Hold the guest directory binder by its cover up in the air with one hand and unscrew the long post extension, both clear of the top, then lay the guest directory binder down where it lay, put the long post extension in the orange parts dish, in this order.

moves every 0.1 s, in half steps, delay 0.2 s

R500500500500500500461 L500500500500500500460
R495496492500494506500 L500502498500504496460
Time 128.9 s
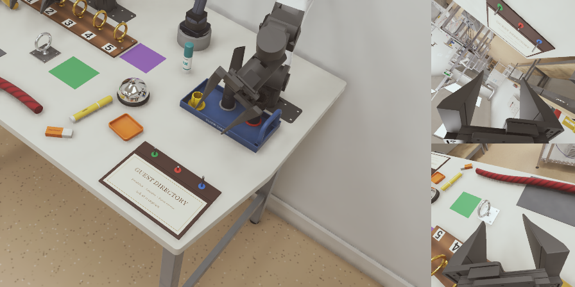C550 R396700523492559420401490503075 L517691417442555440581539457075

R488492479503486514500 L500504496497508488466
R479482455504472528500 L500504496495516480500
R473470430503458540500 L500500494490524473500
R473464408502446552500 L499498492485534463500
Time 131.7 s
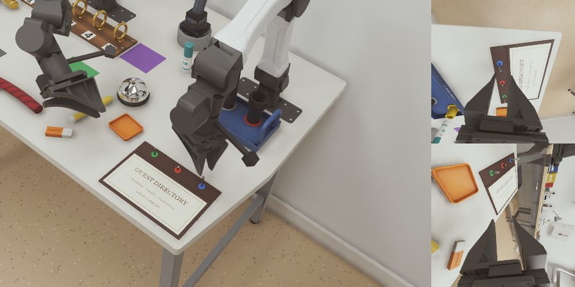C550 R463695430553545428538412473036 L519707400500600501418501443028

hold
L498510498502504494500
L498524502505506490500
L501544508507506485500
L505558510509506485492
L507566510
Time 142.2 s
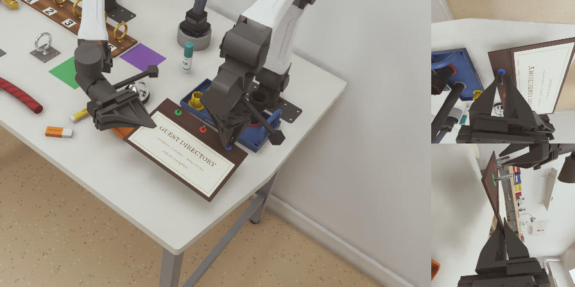C550 R494691423566506425505400496003 L532699414497599514418506443018

hold
L498502498
hold
hold
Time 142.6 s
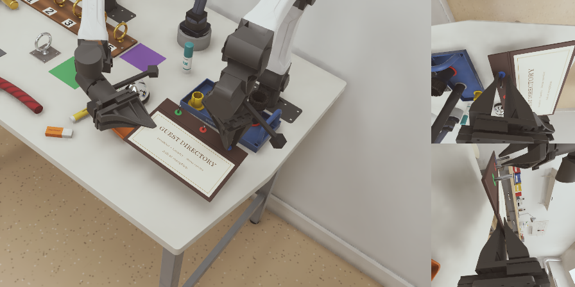C550 R494691423566506425505400496003 L532700413497599516418507443018

L500494500502500500503
L498490502502500498482
L498492500502500498500
hold
L498498498
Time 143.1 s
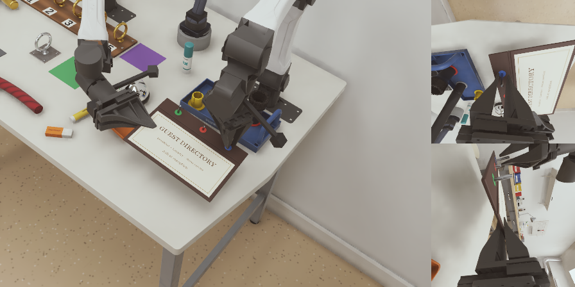C550 R494691423565506425505400496003 L532699414498599516418508444006

L498498498500492498500
L498498500501454492500
L498498502503408484500
L500498502502376478500
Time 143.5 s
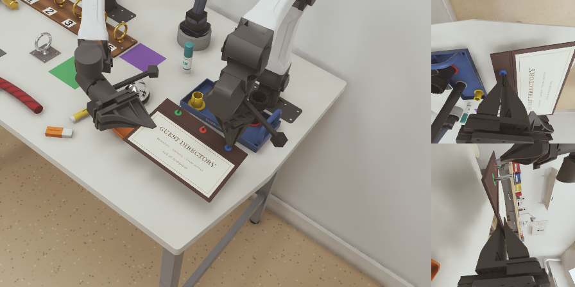C550 R494691423565506425505400496003 L533699414498599517420509441004

L502498502502366476500
L502498502502366476500
L500498502502364476500
L498500502502364478500
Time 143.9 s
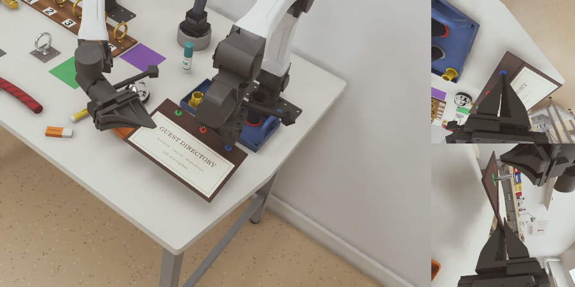C550 R494691423565507425505400496003 L533698414499599516497516401004

L498500502502362478500
L498500502502362478500
L498500500504362476500
L500494504504362476500
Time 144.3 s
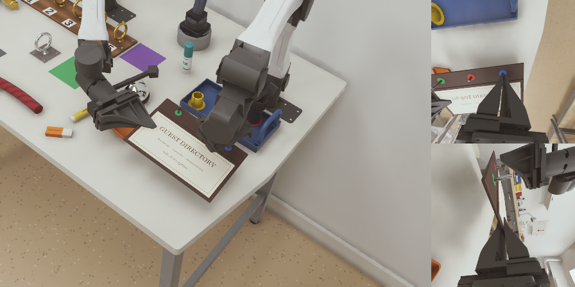C550 R494691423565507425505400496003 L533698415499599516568513428004

L502490506502362476500
L504488504502364476500
R504504496 L504486504500362476500
L506484502500364476500
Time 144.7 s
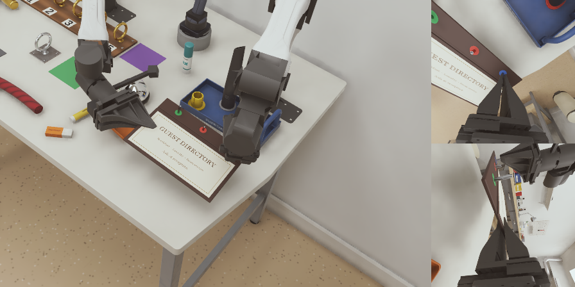C550 R494691423565507425505400496003 L532698416499598517598498519004

L508482501500364476500
L510484499500364476500
L510486497500366476500
L508486499498380478500
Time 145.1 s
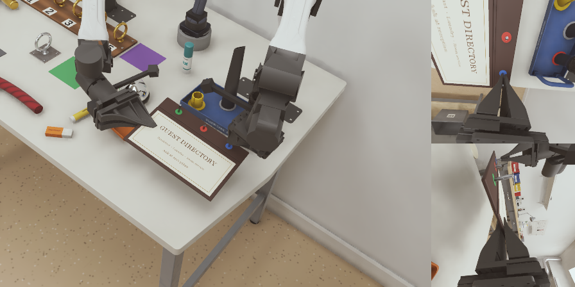C550 R494690423565505425504400497003 L531697416498598518557486581004

L506488500499402480500
L506490502497440488500
L506490502498472494500
hold
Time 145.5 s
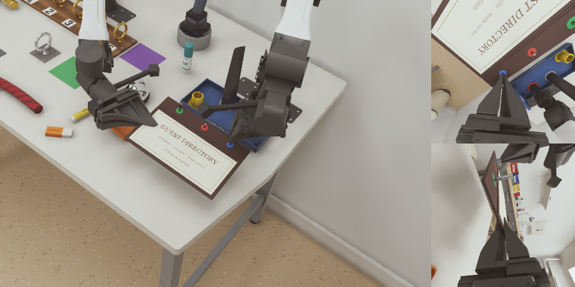C550 R495689423566504425503400497003 L531696415498598518488482598004

hold
L504490502496500498516
hold
hold
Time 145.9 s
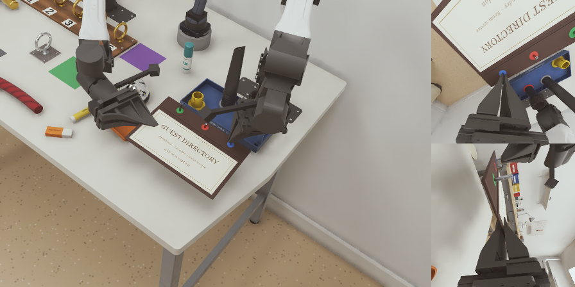C550 R495689423566504425503400497003 L532696415498598518481482597004

L502492500498498500500
L502494500498506500500
L500500494494548506500
L497508490493596515500
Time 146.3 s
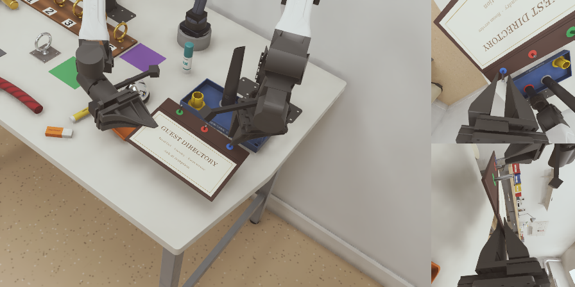C550 R495691424566506425505400496003 L532696415499598518481482597020

L497508490495624520500
L500508496498636522500
L502502498498636522500
L502502498498638524500
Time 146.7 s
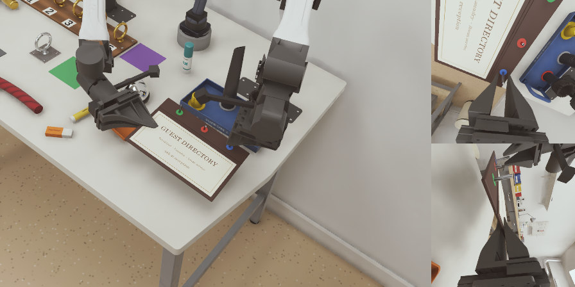C550 R495691424566506425505400496003 L532697416499599517551486585020

L498500496498638524500
L496502498498636524500
L498500496498636524500
L498500496498636524500
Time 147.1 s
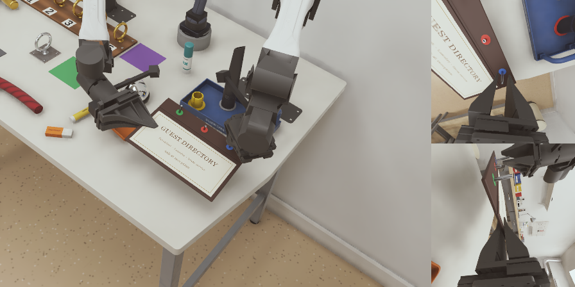C550 R495691424566506425505400496003 L532697416499599517597497525020

L500498498498634524500
L498498502498636524500
L498498500496636524500
L496498500496636524500
